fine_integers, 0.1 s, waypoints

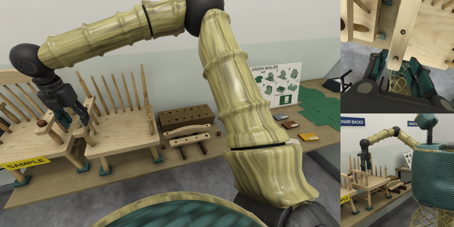R 600 161 411, 0 0 -100, -20 -98 0, 55. Base. Head -24 43. Camera 126 -33 778, 67 -30 -68, -40 -92 0
59999,16119,41110,31240,-3125,44,5515,0,0,0,-4148,7495

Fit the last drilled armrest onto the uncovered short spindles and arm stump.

59797,11107,46222,30901,-5478,32,5115,2,1,-10,-4133,7494
